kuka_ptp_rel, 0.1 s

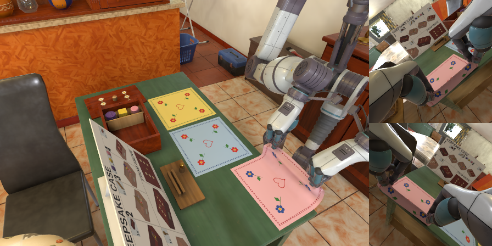R joints 24 7 -51 119 -12 -102 50, 468 107 97, -6 0 -100, 100 -4 -6, 0, tips 21 51 154, 25 67 156, 9 56 79. L joints 17 61 -30 125 38 -61 31, 500 279 96, -6 2 -100, -95 31 6, 0, tips 20 -50 153, 25 -66 155, 9 -56 78. Torso joints 553. Base. Camera 1061 368 695, -44 -60 -67, -81 59 0

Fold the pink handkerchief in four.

R: PTP_REL {A1 2.33, A2 -0.84, A3 2.34, A4 -3.28, A5 3.69, A6 -0.85, A7 -1.51}
L: PTP_REL {A1 3.91, A2 -3.78, A3 -0.44, A4 -3.75, A5 1.30, A6 -4.89, A7 -2.90}
